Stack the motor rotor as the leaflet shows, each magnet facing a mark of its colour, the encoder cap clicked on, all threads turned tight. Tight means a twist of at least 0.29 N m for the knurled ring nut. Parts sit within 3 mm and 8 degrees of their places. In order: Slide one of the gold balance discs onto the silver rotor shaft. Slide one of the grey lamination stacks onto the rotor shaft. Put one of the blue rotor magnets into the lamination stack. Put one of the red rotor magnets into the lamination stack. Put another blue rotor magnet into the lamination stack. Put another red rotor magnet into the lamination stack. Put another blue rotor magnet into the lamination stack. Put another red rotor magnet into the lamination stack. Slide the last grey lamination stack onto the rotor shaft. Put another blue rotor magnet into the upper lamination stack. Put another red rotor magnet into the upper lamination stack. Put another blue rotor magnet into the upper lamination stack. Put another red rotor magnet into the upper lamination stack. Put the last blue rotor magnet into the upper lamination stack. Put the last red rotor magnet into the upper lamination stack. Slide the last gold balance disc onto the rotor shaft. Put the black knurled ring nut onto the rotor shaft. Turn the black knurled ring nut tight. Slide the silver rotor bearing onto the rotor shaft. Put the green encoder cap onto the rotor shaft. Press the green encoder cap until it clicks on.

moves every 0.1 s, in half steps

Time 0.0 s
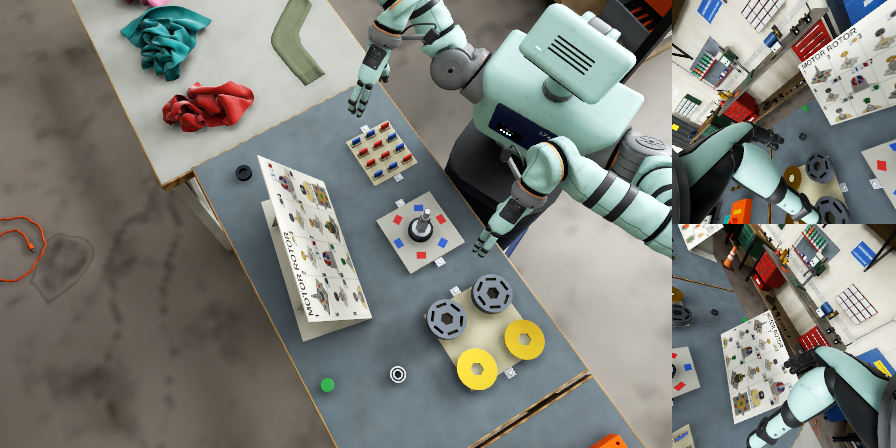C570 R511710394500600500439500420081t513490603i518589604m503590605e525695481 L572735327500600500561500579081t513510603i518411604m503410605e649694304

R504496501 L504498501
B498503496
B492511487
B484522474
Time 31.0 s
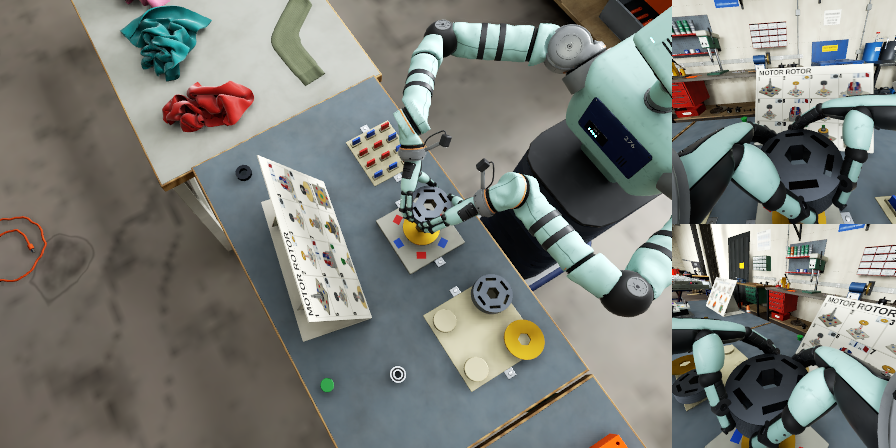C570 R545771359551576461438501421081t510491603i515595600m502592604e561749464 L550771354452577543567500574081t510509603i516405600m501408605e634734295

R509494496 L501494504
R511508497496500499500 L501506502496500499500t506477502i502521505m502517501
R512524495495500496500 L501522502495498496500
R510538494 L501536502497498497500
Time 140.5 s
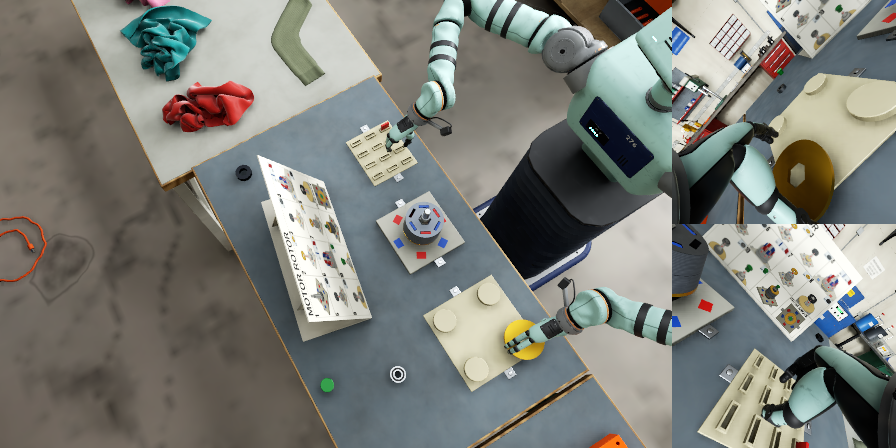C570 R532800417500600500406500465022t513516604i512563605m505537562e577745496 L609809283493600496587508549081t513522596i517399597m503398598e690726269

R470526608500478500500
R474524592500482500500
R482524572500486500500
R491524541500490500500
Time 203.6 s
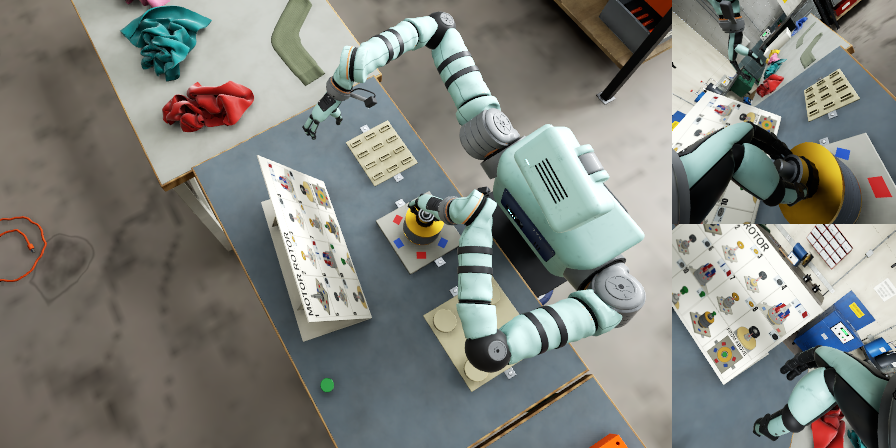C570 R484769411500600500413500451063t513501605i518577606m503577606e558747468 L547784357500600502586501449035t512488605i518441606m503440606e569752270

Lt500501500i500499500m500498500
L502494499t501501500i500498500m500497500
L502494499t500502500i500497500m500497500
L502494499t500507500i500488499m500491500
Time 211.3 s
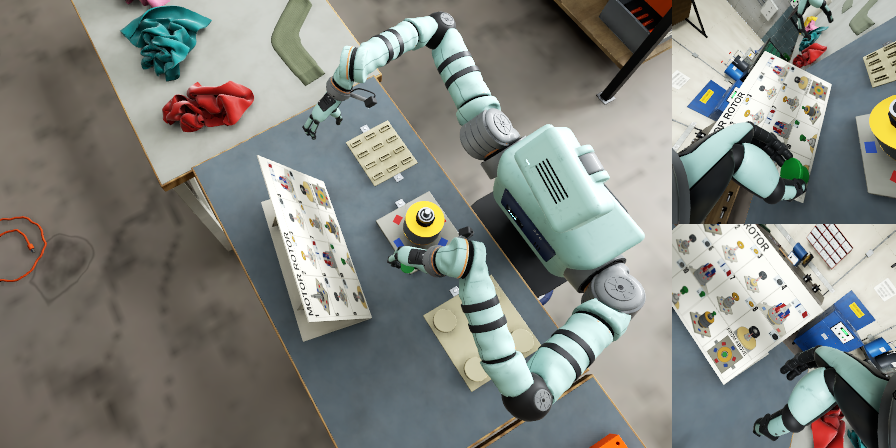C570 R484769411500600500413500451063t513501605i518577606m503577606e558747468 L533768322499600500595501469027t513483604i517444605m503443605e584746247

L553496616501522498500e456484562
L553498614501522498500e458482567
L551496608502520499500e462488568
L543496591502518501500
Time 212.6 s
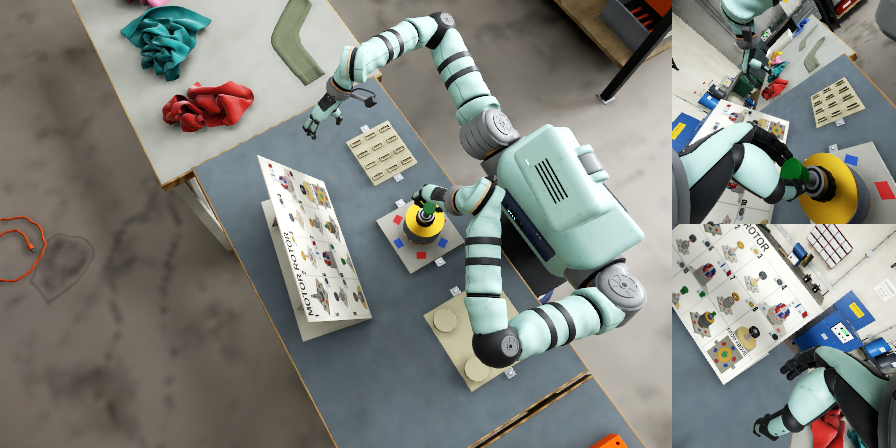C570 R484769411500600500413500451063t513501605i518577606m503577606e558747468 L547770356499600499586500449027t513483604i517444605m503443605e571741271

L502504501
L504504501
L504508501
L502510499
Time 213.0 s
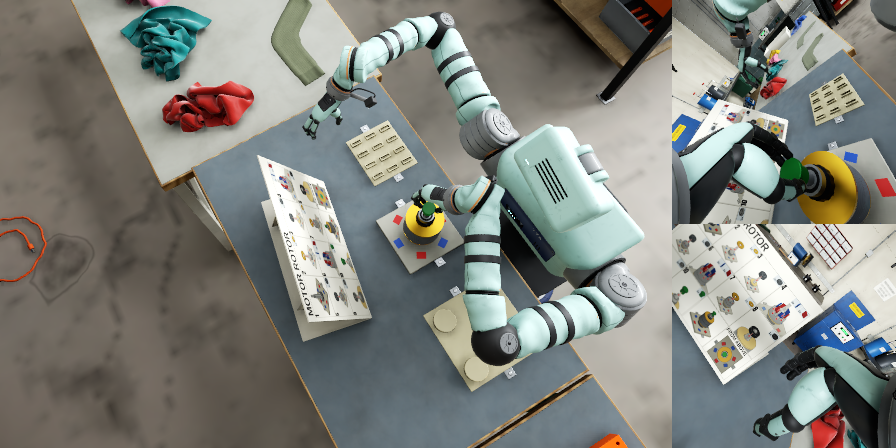C570 R484769411500600500413500451063t513501605i518577606m503577606e558747468 L547772357499600497586500449027t513483604i518444605m503443605e570741272

L502514499
L504516499
L504508499
hold
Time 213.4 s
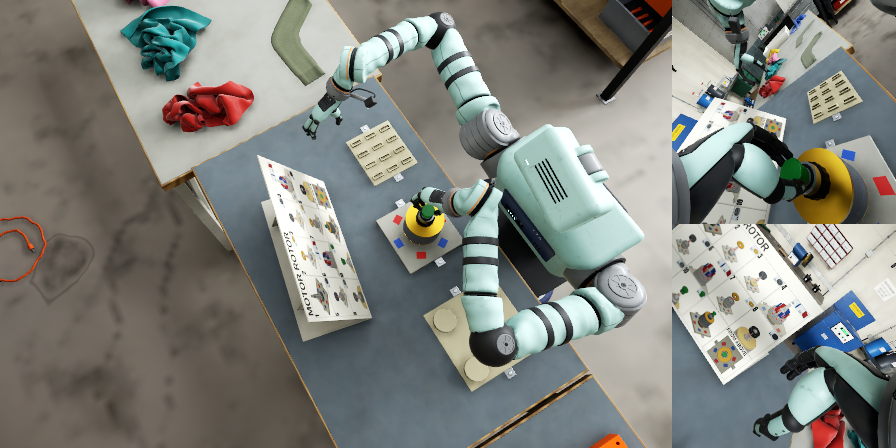C570 R484769411500600500413500451063t513501605i518577606m503577606e558747468 L547776357499600497586500449027t513483604i518444605m503443605e570743272

hold
Lt500489498i500506499m500505499
Lt500496500i500502500m500502500
L502494501t500501500i500499500m500499500
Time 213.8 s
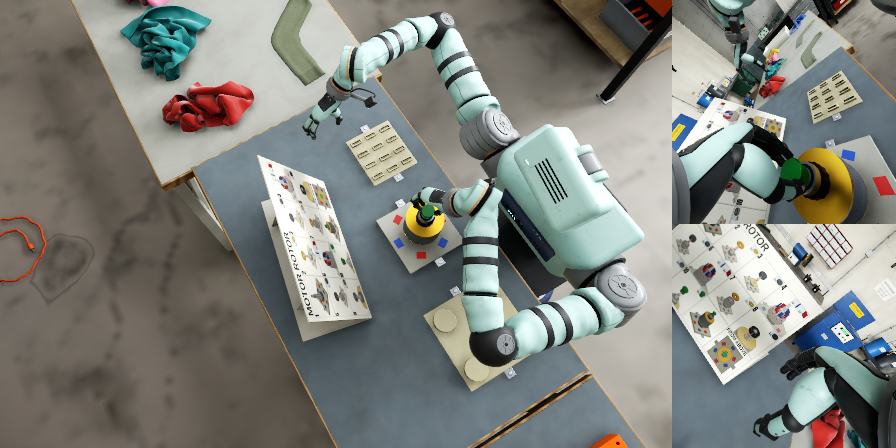C570 R484769411500600500413500451063t513501605i518577606m503577606e558747468 L547776357499600497586500449028t513483605i518444605m503442606e570743272

Lt500501500
L504494499t500501500i500498500m500498500
L504492499t500502500i500498500m500498500
L502484499t500505500i500493500m500493500
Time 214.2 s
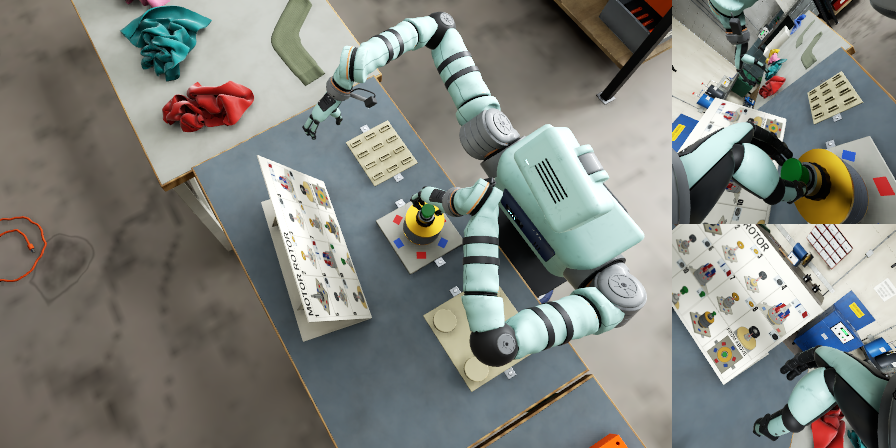C570 R484769411500600500413500451063t513501605i518577606m503577606e558747468 L547775357499600497586500449032t513485605i518442605m503440606e570743272

L503478497502500499500t500506500i500490500m500491499
L505482495504500499500t500504500
L504490495505500497500t500494500i500504500m500505500
L504496495i500505500m500505500
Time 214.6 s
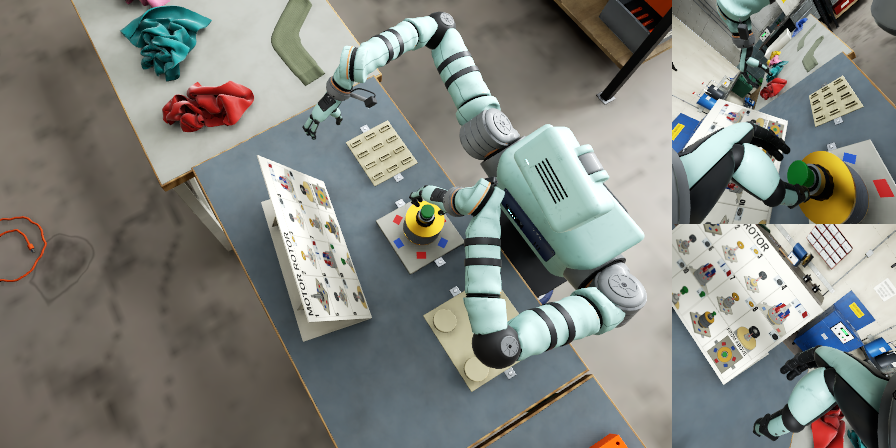C570 R484769411500600500413500451063t513501605i518577606m503577606e558747468 L548772356500600500586500449043t513489605i518434605m503434605e571742271

Li500505500m500505500
L502500499t500495500i500505500m500506500
L502500501t500495500i500505500
Lt500495500i500505500m500505500
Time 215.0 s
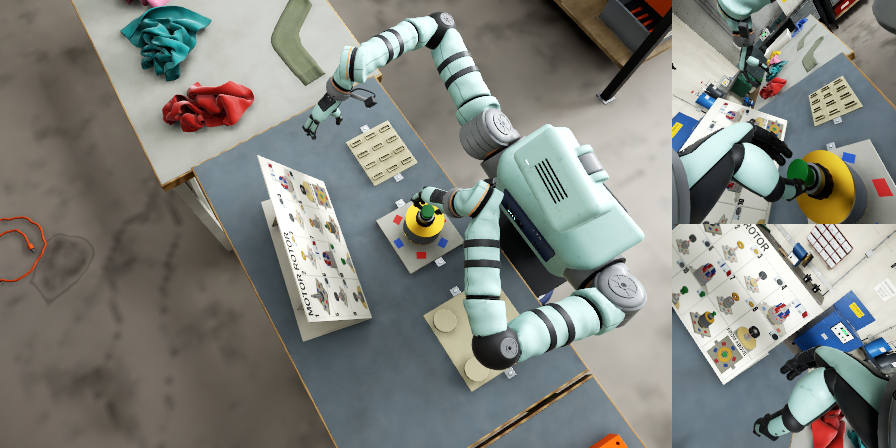C570 R484769411500600500413500451063t513501605i518577606m503577606e558747468 L548772356500600500586500449027t513481605i518441605m503442606e571742270

L504500499t500495500i500506500m500506500
Lt500495500i500506500m500506500
L502500499t500495500i500506500m500506500
L502504499t500494500i500506500m500506500
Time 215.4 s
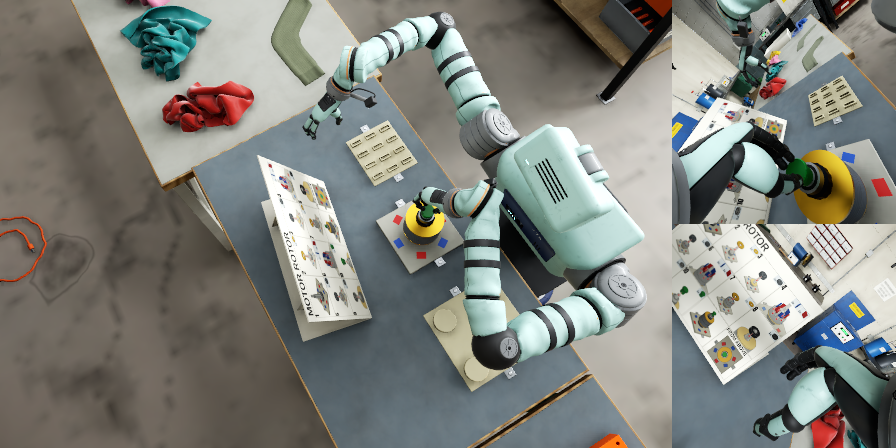C570 R484769411500600500413500451063t513501605i518577606m503577606e558747468 L548773356500600500586500449015t513476605i518448606m503448606e571742270

L502508499t500494500e496518501
L502510499i500502500m500501500
L502514499t500492498i499506498m500503499
L502518501t501486495i499509497m500505498
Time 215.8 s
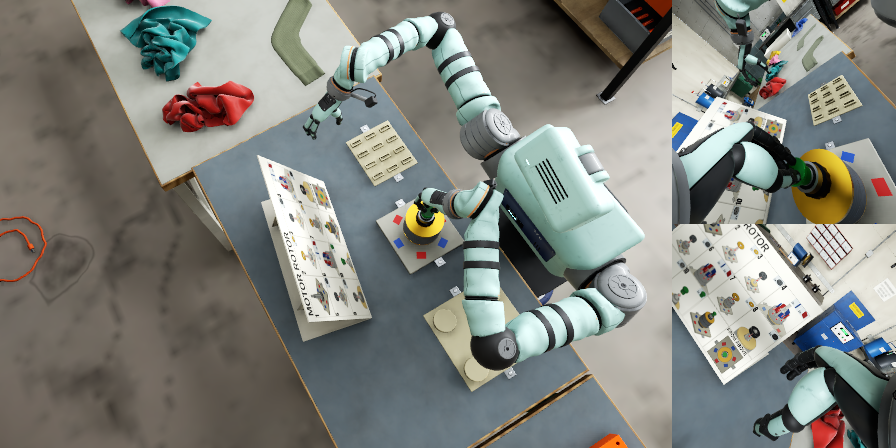C570 R484769411500600500413500451063t513501605i518577606m503577606e558747468 L548774356500600500586500449003t513470605i518454605m503453605e570744270

L502520501t501487495i499508497
Lt501492497i500504498m500501500
Lt501495498i500503499
Lt500496499i500502500m500499501
Lt500497499
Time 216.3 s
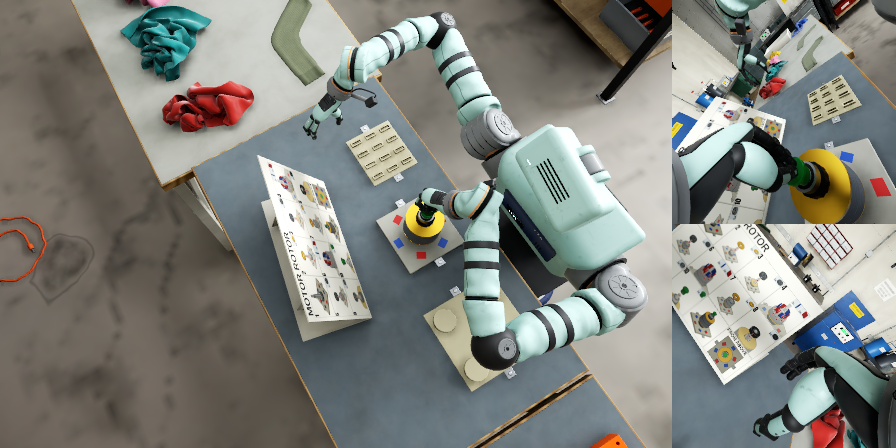C570 R484769411500600500413500451063t513501605i518577606m503577606e558747468 L548775356500600501586500449000t513465603i517458604m503457604e570745270

Li500501500m500498501
L501508498t500498500i500499500
L501498498t500499500m500497501
L502490499i500499500
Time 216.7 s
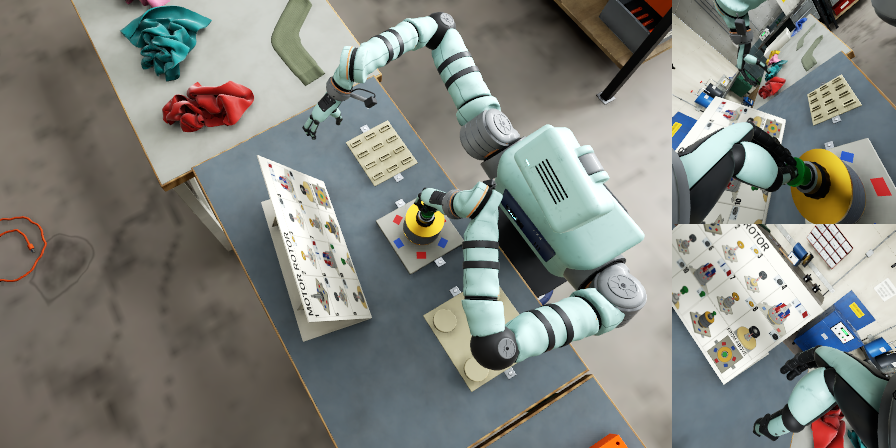C570 R483769411500600500413500451063t513501605i518577606m503577606e558747468 L548774356501600500586499449000t513466603i518456604m503455604e570744270

L502486499t499500500i500499500
L504486499t500506501i500494501m500494501
L504490499t500516502i500485502m500485502
L504492499t500522501i500482501m500481501
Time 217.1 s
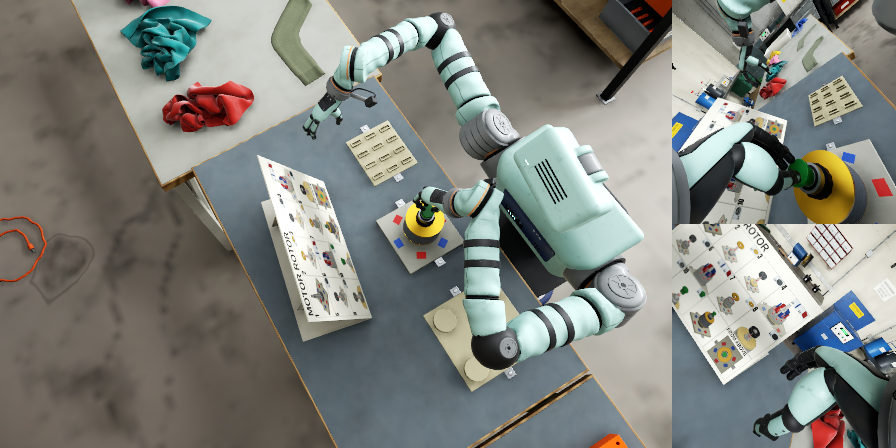C570 R484769411500600500413500451063t513501605i518577606m503577606e558747468 L548772356500600500586500449017t513475605i518446606m503445606e571743270

Lt500518500i500483500m500487500
Lm500490499
L502500499
Li500498500
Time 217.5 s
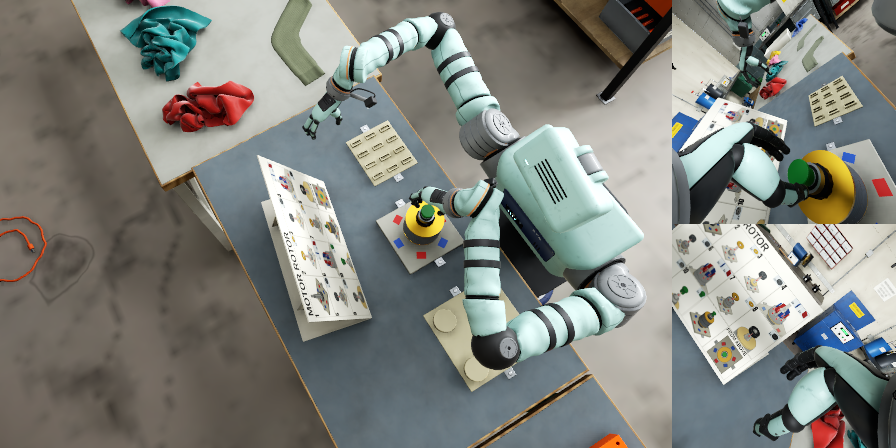C570 R484769411500600500413500451063t513501605i518577606m503577606e558747468 L548772356500600500586500449044t513489604i518433605m503432605e571742270

L502500499m500499500
L502500501
L504502501
L504506499
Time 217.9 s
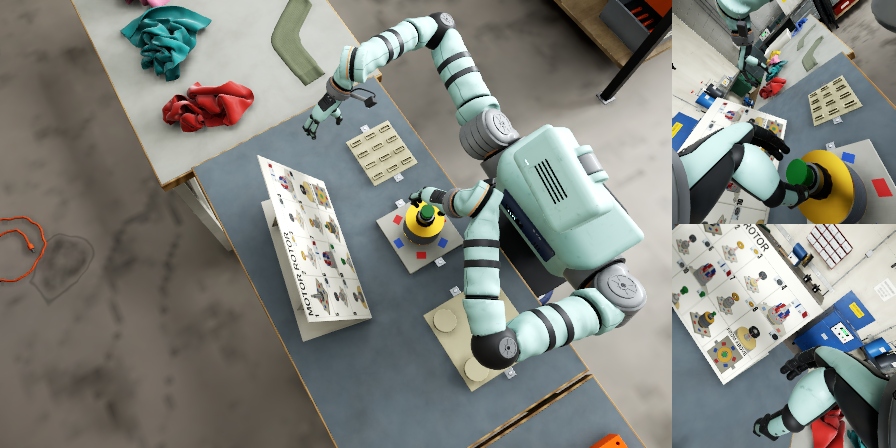C570 R484769411500600500413500451063t513501605i518577606m503577606e558747468 L548773356500600500586500449045t513489604i518432606m503432605e571743270

L502510499
L502512501
L502510501
L502506501
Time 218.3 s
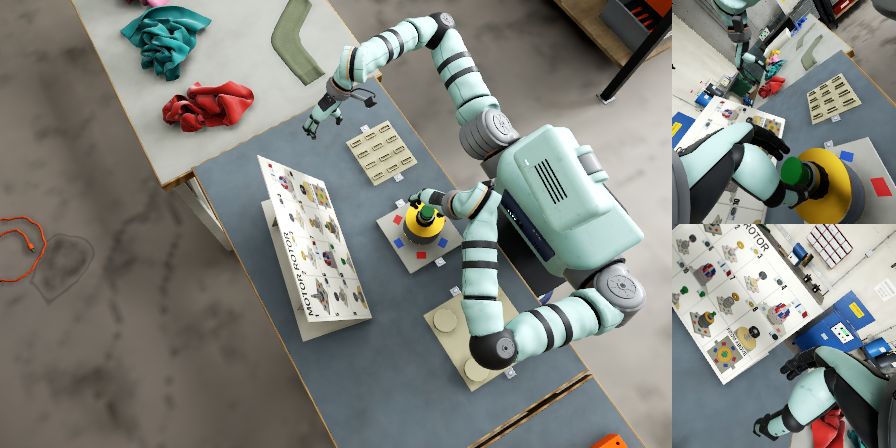C570 R484769411500600500413500451063t513501605i518577606m503577606e558747468 L548776356500600500586500449045t513489604i518432606m503432605e570745270

hold
hold
Lt500497500i500503500m500503500
Lt500495500i500505500m500505500
Lt500495500i500505500m500505500
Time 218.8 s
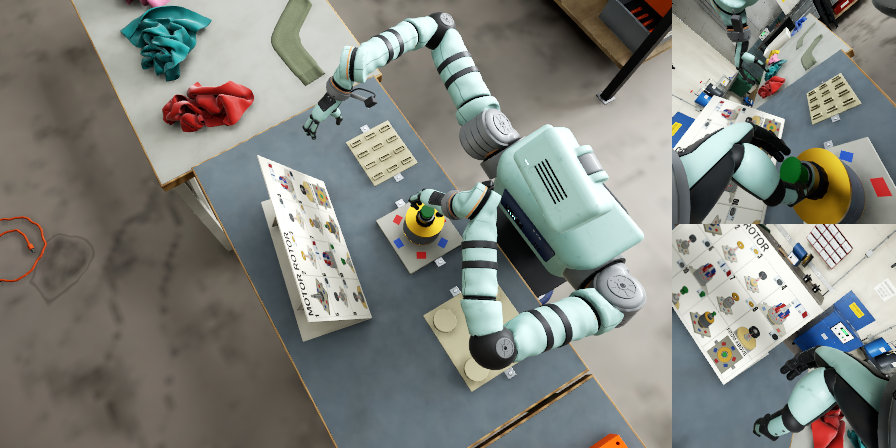C570 R484769411500600500413500451063t513501605i518577606m503577606e558747468 L548776356500600500586500449038t513486604i518436606m503435605e570745270

Lt500495500i500506500m500505500
Lt500496500i500506500m500505500
Lt500496500i500506500m500505500
Lt500501500i500506500m500505500
Lt500499500i500502500m500501500
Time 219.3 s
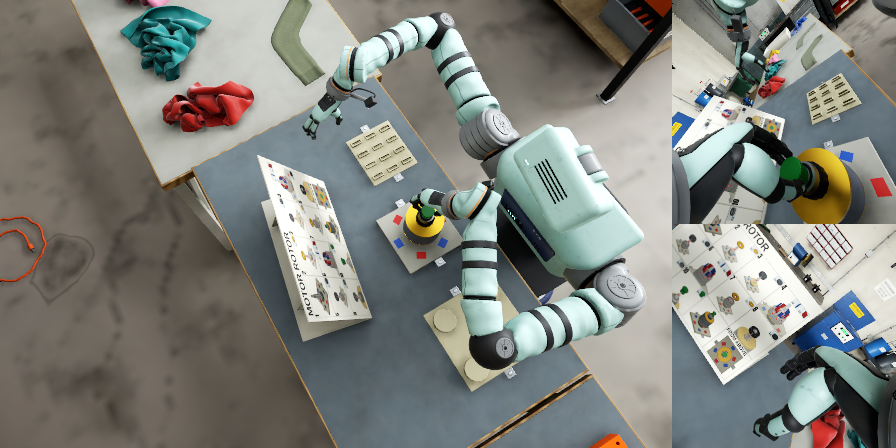C570 R484769411500600500413500451063t513501605i518577606m503577606e558747468 L547776356500600500586500449030t513484604i518442606m503441606e570745271

Lt500496499i500503499
hold
Lt500494499i500504499m500502499
L502494499t500495500
hold
L502494499
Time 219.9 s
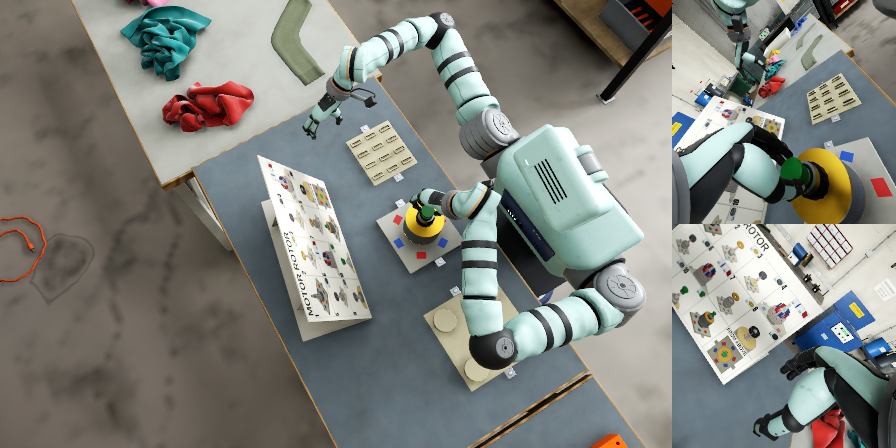C570 R484769411500600500413500451063t513501605i518577606m503577606e558747468 L547776356500600500586500449029t513483605i518442606m503441605e570745270

hold
hold
Le497512503
L504496499e489546509
Le484576520
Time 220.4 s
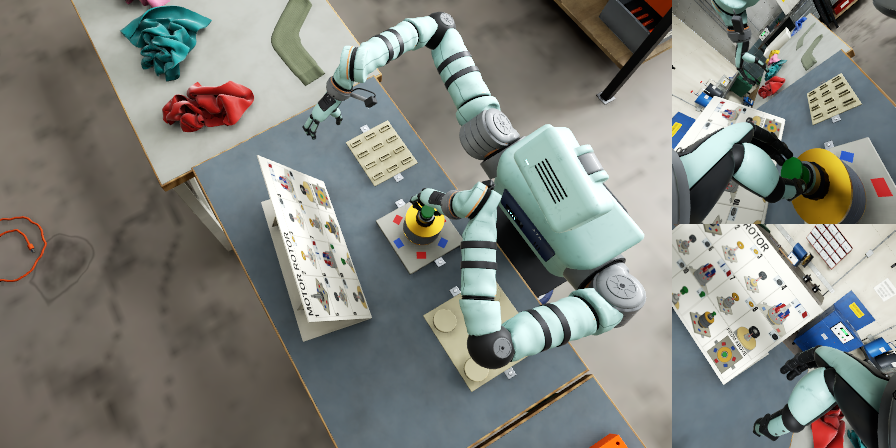C570 R484769411500600500413500451063t513501605i518577606m503577606e558747468 L548776356500600500586500449028t513483605i518442606m503441605e569749271

Le486588529
Le490588537
Lt500496499e495584542
L502496499t500498500i500502500m500501500e498552531
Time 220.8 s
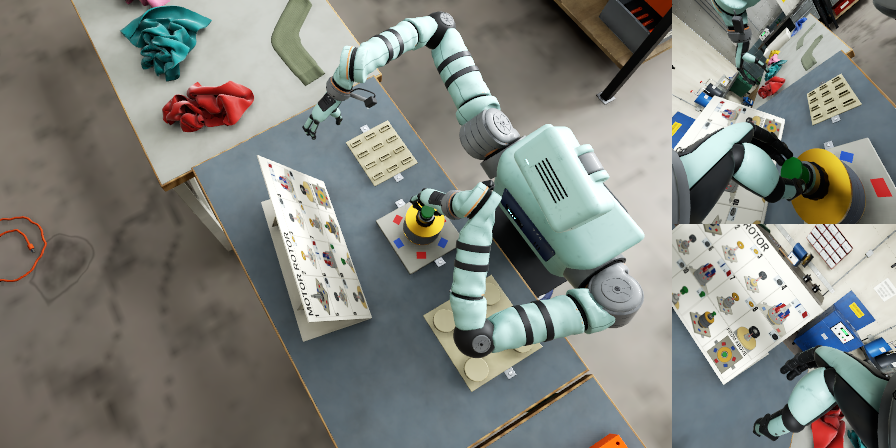C570 R484769411500600500413500451063t513501605i518577606m503577606e558747468 L548776356501600500586500449028t513483605i518442606m503441605e567767279

Lt500501500i500499500m500499500e498512508
L505494497t500501500
L505492497t500502500i500498500m500498500
Lt500502500i500498500m500497500
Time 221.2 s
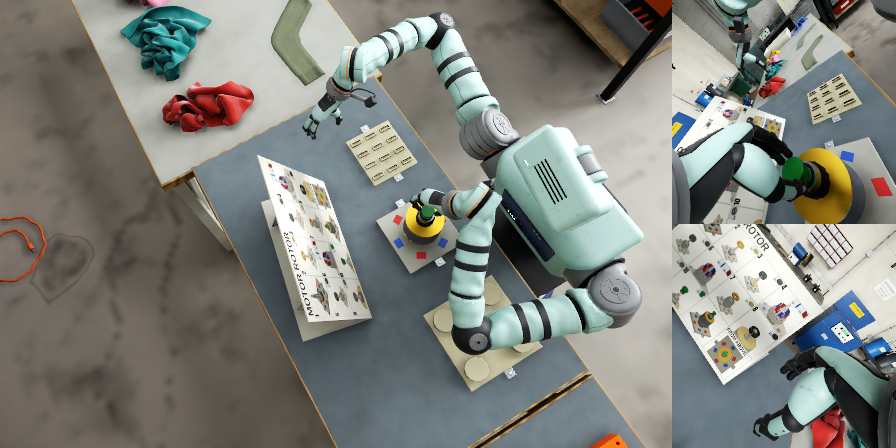C570 R484769411500600500413500451063t513501605i518577606m503577606e558747468 L548775356500600500586500449031t513484605i518440606m503440605e567768279

L504494501t500504500i500496500m500496500
Lt500508500i500490500m500491500
L502494499t500506500m500493500
L502482499
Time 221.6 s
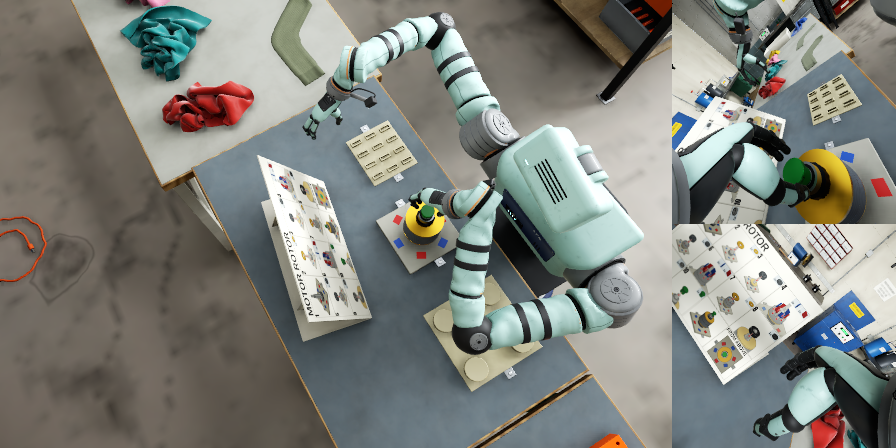C570 R484769411500600500413500451063t513501605i518577606m503577606e558747468 L548775356500600500586500449046t513490605i518432606m503432605e566767279

L505468497t500501500
L513460483
L522456465e507466469
L532456445e515468452
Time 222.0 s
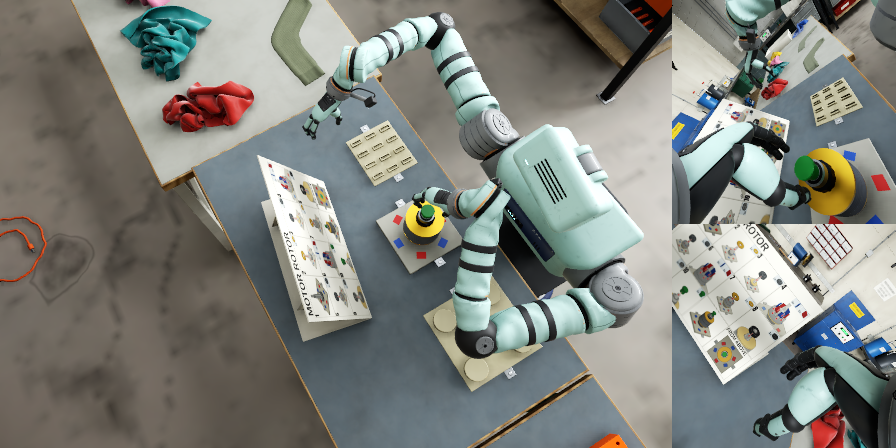C570 R484769411500600500413500451063t513501605i518577606m503577606e558747468 L550767353500600500586500449049t513492605i518430606m503430605e567760276

L540460430e524468436
L544460423e530466429
L546460424e534468429
L540464430e536472437
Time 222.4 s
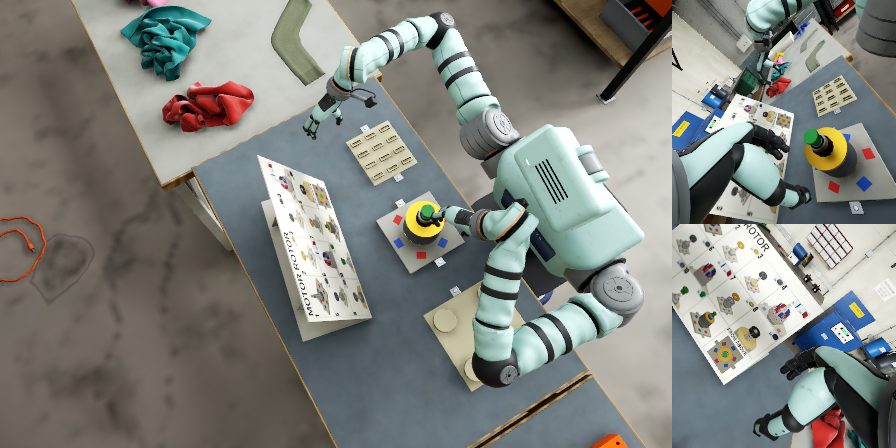C570 R484769411500600500413500451063t513501605i518577606m503577606e558747468 L559759337500600501586501449049t513492605i518430606m503430605e574753261

L535468441e538474444
L529476456e533478455
L521482469e526486468
L511490482e513496485
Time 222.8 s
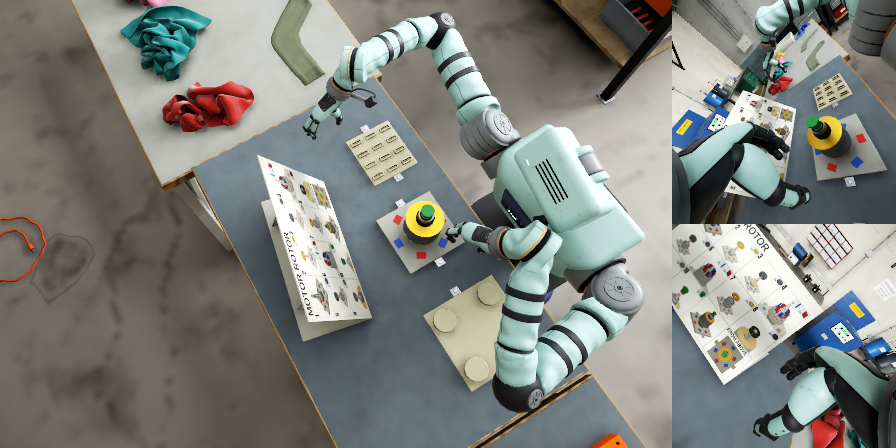C570 R484769411500600500413500451063t513501605i518577606m503577606e558747468 L564754326500600500586500449049t513492605i518430606m503430605e581748250

Le503500497
L502498499
hold
hold
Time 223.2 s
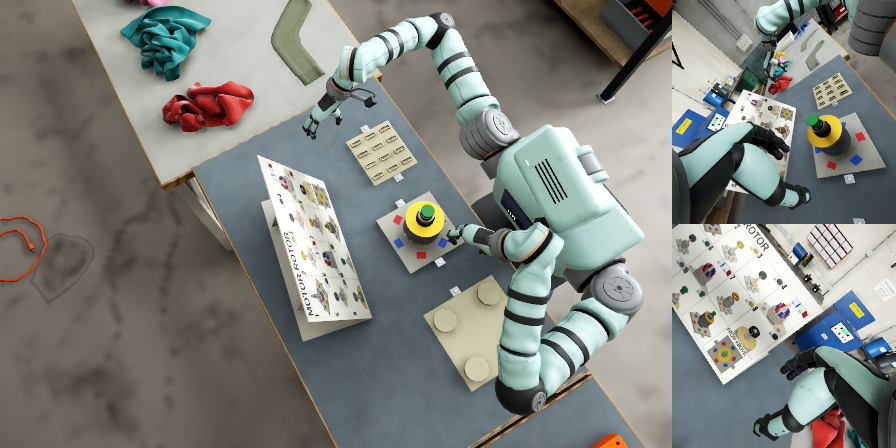C570 R483769411500600500413500451063t513501605i518577606m503577606e558747468 L565753326500600500586500449049t513492605i518430606m503430605e581747250

hold
hold
L502498499
hold
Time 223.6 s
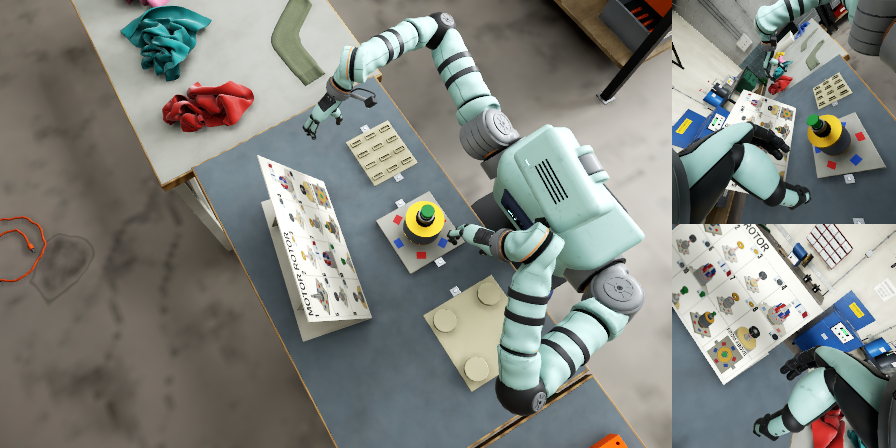C570 R484769411500600500413500451063t513501605i518577606m503577606e558747468 L565753326500600500586500449049t513492605i518430606m503430605e581747250

L502498499
hold
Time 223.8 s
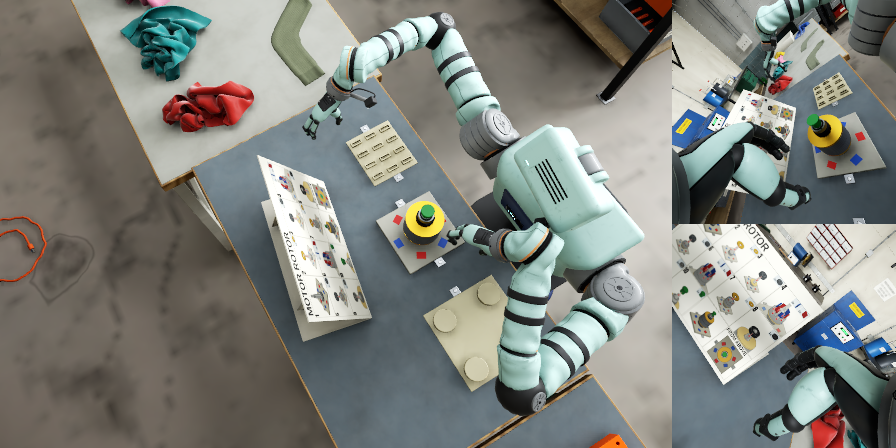C570 R484769411500600500413500451063t513501605i518577606m503577606e558747468 L565753326500600500586500449049t513492605i518430606m503430605e581747250

hold
hold
hold
hold
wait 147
done
